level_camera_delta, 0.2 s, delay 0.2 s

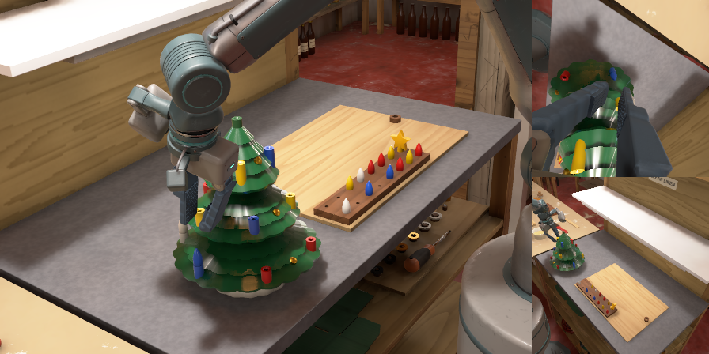R -138 527 947, -14 95 28, -85 -26 46, 20. Camera 690, -3 45 89, 100 6 0

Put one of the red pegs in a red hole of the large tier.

R569415515502486501500
